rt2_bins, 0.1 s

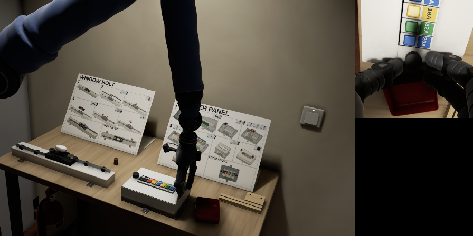R 114 -807 87, 1 -1 -100, 90 -43 1, 29, tips 0 -27 176, 15 25 178, -15 25 178. Base. Camera -966 -582 829, 90 -15 -40, -12 -99 9

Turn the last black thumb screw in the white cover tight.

0 128 128 128 128 128 128 215 128 131 128 128 125 128 128 125 128 128 128 128
